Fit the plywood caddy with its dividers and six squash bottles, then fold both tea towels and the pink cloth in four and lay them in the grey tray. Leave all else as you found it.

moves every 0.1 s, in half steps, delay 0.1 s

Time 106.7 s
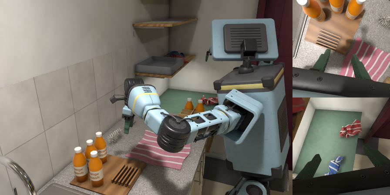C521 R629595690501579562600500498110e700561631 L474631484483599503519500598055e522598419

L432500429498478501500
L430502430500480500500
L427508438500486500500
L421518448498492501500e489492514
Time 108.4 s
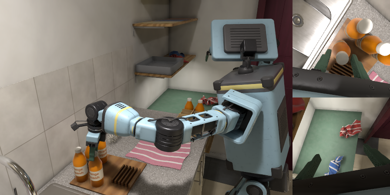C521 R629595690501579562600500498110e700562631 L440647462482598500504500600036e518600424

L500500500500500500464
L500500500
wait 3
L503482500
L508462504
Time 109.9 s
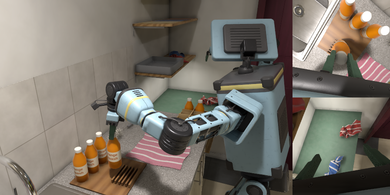C521 R629595690501579562600500498110e700562631 L465627473483598501507500600029e523598417

L568486577500528500500e493484511
L567488579500528500500
L566492578500528500500
L566490578502528499500
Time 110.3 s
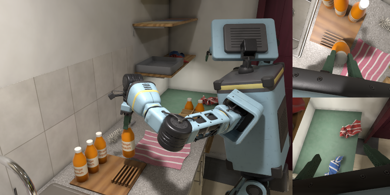C521 R629595690501579562600500498110e700561631 L480625488483598504526501596029e521595421

L568488577502530499500
L566488578500530500500
L566490578500528500500e479470543
L567490579500528500500
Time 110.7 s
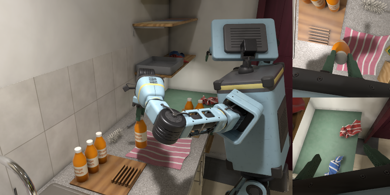C521 R629595690501579562600500498110e700561631 L494623505484598508547500589029e516591429

L568488577500528500500
L566490575500528500500
L565490576500528500500
L566490578500528500500
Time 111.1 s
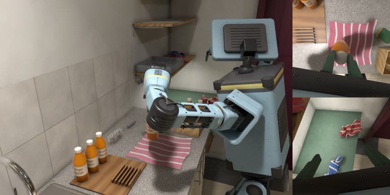C521 R629595690501579562600500498110e700561631 L509621521486598510564501577029e511586442

L568488577500528500500e484472572
L566488575500528500500e490468573
L566488575500528500500e493470580
L566490575500528500500e496476583
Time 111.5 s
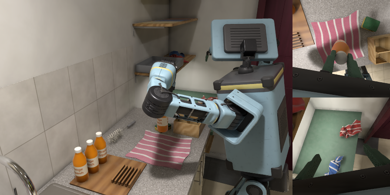C521 R629595690501579562600500498110e700562631 L523619537489599513579501562029e509579459

L566490575502528499500e501478584
L565490576501528502500e504480584
L563492578501528502500e511480589
L562494579500524500500e516484593
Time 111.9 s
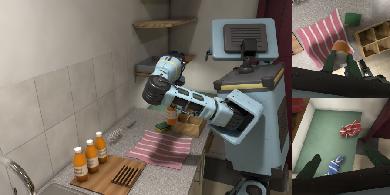C521 R629595690501579562600500498110e700562632 L538618553492599515590501544029e510575478

L557490583500514500500e523482592
L551498585e528486591
L545500587e533490592
L544498588e538492588
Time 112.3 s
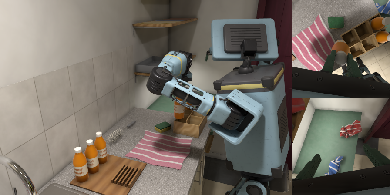C521 R629595690501579562600500498110e700561631 L550617571494599515593501536029e516572498

L544500588e544494586
L544500586503500500500e547496580
L539502576
L531506563
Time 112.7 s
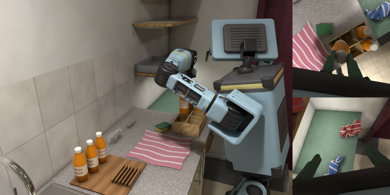C521 R629595690501579562600500498110e700562631 L560617590494599516593500536029e526572516

L520510540
L510514518
L501510504
hold
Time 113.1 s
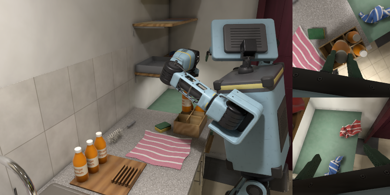C521 R629595690501579562600500498110e700562631 L564620597494598516593500536029e529573521

L500498500
hold
hold
L499502498
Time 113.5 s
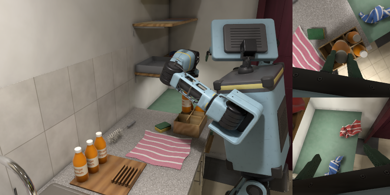C521 R629595690501579562600500498110e700562631 L563621598494598516593500536029e529573521

L496508498
L496516498
L499522498
L500530500
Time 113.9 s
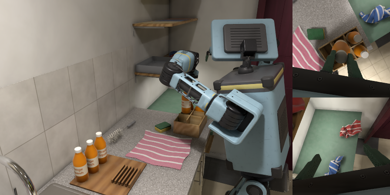C521 R629595690501579562600500498110e700562631 L563624597494598516593500536029e528575521

L500540500
L500550500
L500558500
L500560500
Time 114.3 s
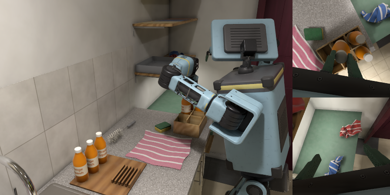C521 R629595690501579562600500498110e700562631 L563633597494598516593500536029e527581522

L500556500
L500546500e498516504
L500536497498500501500
L502524499
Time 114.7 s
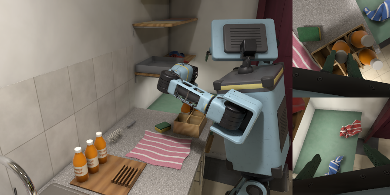C521 R629595690501579562600500498110e700561631 L563645598494598516593500536029e526585523

L502516499
L500504500
hold
hold
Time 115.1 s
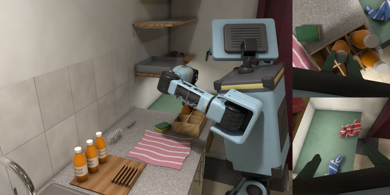C521 R629595690501579562600500498110e700561631 L563647597493598516593501536029e526586523

L498508501499500498517
hold
L500504500
hold
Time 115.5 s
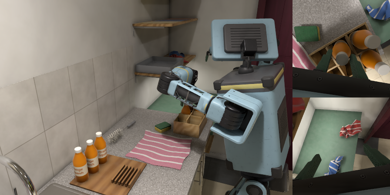C521 R629595690501579562600500498110e700561631 L563648598494599515593501536046e526586523

hold
hold
hold
hold
L500480500
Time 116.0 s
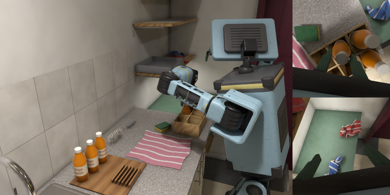C521 R629595690501579562600500498110e700561631 L563648597494599516593500536046e526586523

L497460497500500500503
L487444484
L476440468
L461448449
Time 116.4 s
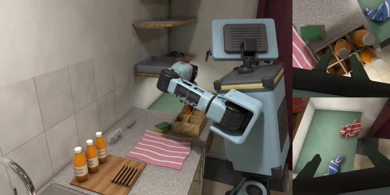C521 R629595690501579562600500498110e700561631 L560638594493599516593501536049e524581519

L445462436500498500500
L434476432500490500500
L429486434501484502500
L424494435501480502500e468492420
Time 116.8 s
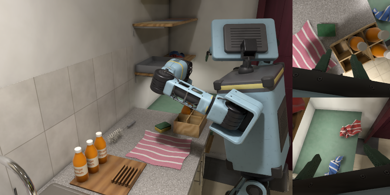C521 R629595690501579562600500498110e700562631 L547632580492598516591501542049e515579503

L423498437500478500500
L421500438500476500500
L421500438501476502500
L421500438500478503500
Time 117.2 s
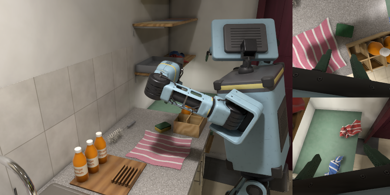C521 R629595690501579562600500498110e700562631 L530631567489598516582501557049e509580486

L421498438500478503503
L421498438501478502500
L421500438500476500500e496506429
L421500438500476500500
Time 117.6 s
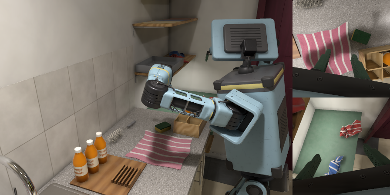C521 R629595690501579562600500498110e700562631 L512631554485598514572501570052e507582470

L421498438501478502500
L423500437501478502500
L421500438500476503500
L421500438500476503500
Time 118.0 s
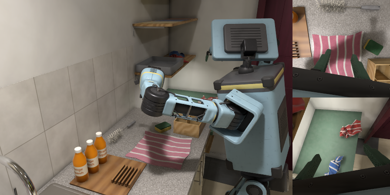C521 R629595690501579562600500498110e700561631 L495631541482598512559501581052e508585457

L421500438501478502500e507506455
L423498437501478502500
L423496437501478502503
L423496437501478502500
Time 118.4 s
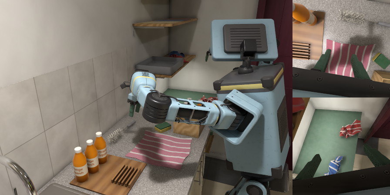C521 R629595690501579562600500498110e700562631 L478630528480597510544501590055e509587448

L421500438501476502500
L421500438500476503500
L422502439500478503500
L422510442500484503500e501504494
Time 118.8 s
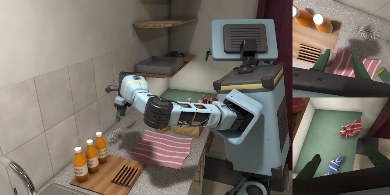C521 R629595690501579562600500498110e700562631 L461630515477597506529500596055e510589444

L419518445500490500500e500504500
L420526452
L424540461
L444552476500500503500
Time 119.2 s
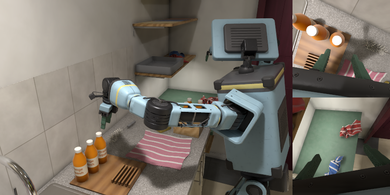C521 R629595690501579562600500498110e700561631 L444636504478597505524500597055e509592445

L464556491
L482546500
L490534503
L496518501
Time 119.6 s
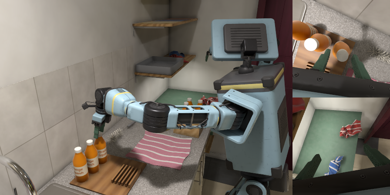C521 R629595690501579562600500498110e700561631 L438646503477597506524500597055e508596447

L498506501
hold
hold
L500500500500500500460
L500500500500500500460
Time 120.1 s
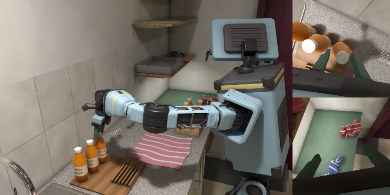C521 R629595690501579562600500498110e700561631 L438647503476597506524500597046e508596447

L500500500500500500460
L500500500500500500468
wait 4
L503482500
L510464502
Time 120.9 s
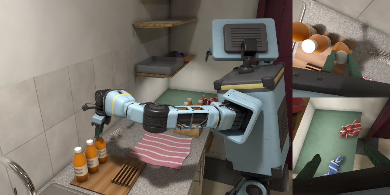C521 R629595690501579562600500498110e700561631 L438647503476597505524501597029e508596447

L529446513
L550442521500500500500
L567442528
L576448531
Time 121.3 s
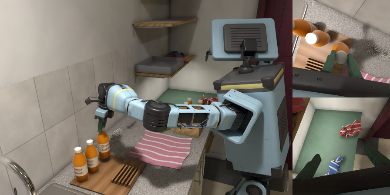C521 R629595690501579562600500498110e700561631 L446636506476597505524501597029e509592444

L581452532e510476484
L583458533502504499500e508478488
L587468537502514499500e507486489
L591478539500524500500e507490489
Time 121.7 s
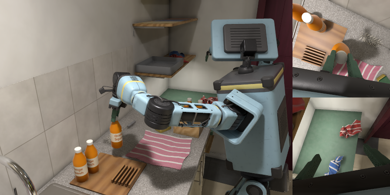C521 R629595690501579562600500498110e700562631 L463627513477597506526500596029e511588441

L591486539500528500500e503492497
L591488539500528500500e503492497
L593490538500528500500e501490504
L594488539500528500500e499488511
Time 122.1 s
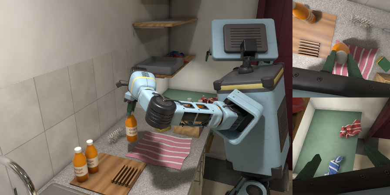C521 R629595690501579562600500498110e700561631 L483624521478597510545501589029e512586441

L594490539499530498500e497488515
L593490541500530497500e496484521
L593488541502528499500e496482524
L593490538500528500500e496480529
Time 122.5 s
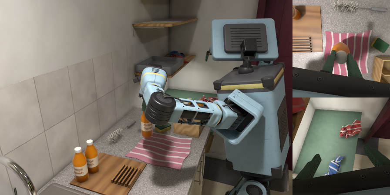C521 R629595690501579562600500498110e700562632 L503622529481597515563500578029e511583445

L593488538500528500500e497476534
L593488541500528500500
L591490539500528500500
L593490538500528500500
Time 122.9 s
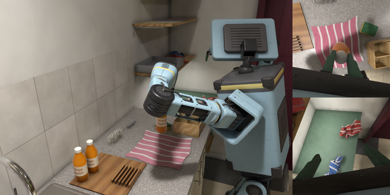C521 R629595690501579562600500498110e700561631 L523620536484597518578501563029e510578454

L593488538500528500500e501470558
L593488538500528500500e506466565
L593488538500528500500e507468566
L591488539502528499500e511472571
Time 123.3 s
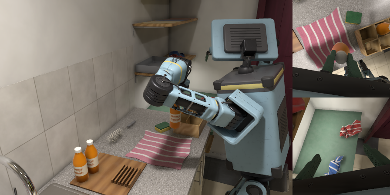C521 R629595690501579562600500498110e700562631 L543619544489597521589501545029e511571467

L589490543500526500500e514470574
L583492551500524500500e521470583
L569496565500514500500
L554496579
